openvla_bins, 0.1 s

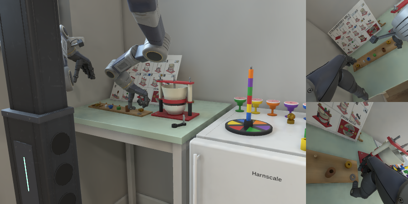R -66 37 1339, 5 97 23, 89 -15 44, 21, tips 16 22 106, 17 72 108, 6 43 74, -10 40 66, -21 39 60. L -331 -113 1341, 3 97 23, -53 21 -82, 96, tips 15 12 123, 21 -106 124, 4 -106 125, -13 -107 122, -28 -104 102. Base. Camera 1218, -3 -97 -23

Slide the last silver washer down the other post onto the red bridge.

127 130 129 128 128 128 57 128 128 128 128 128 128 128 128 128 128 128 128 128 128 128 128 128 128 128 128 128 255 128 128 128 128 128 128 128 128 128 128 128 128 128 128 128 128 128 128
